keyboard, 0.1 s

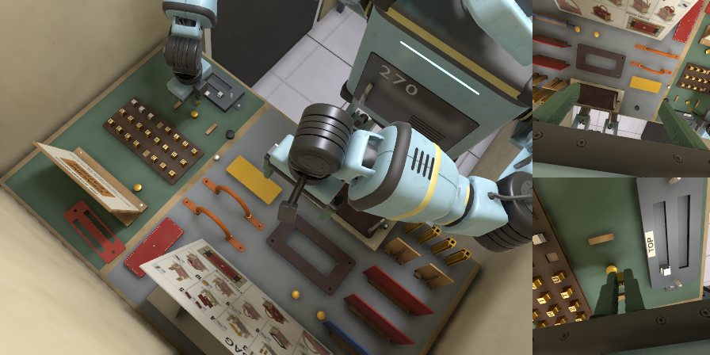R -101 1049 628, 5 100 4, 64 -6 77, 10. L 116 716 253, 0 100 0, -78 0 62, 110. Base. Camera 1115, 8 93 36, 100 -9 0

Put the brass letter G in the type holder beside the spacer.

R> d14 w14 x10
